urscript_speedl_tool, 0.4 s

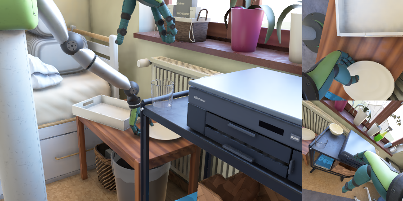R -16 93 686, 0 100 0, 91 0 42, 96, tips 15 -12 123, 21 106 124, 4 106 125, -13 107 122, -28 104 102. L -13 616 1306, 74 67 5, 66 -74 6, 39, tips 15 -19 124, 21 -75 126, 4 -71 124, -13 -75 122, -28 -77 110. Camera 1130, 0 34 94, 100 -1 0

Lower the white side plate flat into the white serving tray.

speedl(in_tool([0.000, 0.000, 0.000, 0.00, 0.00, 0.00]), a=5) # right
rq_move(0) # right
set_thumb([0.000, 0.000, 0.000]) # right
set_index([0.000, 0.000, 0.000]) # right
set_middle([0.000, 0.000, 0.000]) # right
set_ring([0.000, 0.000, 0.000]) # right
set_little([0.000, 0.000, 0.000]) # right
speedl(in_tool([-0.001, 0.006, 0.008, 0.00, 0.00, 0.00]), a=5) # left
rq_move(172) # left
set_thumb([0.000, -0.016, 0.000]) # left
set_index([0.000, 0.017, 0.000]) # left
set_middle([0.000, 0.009, -0.001]) # left
set_ring([0.000, 0.017, 0.000]) # left
set_little([-0.001, 0.006, 0.000]) # left
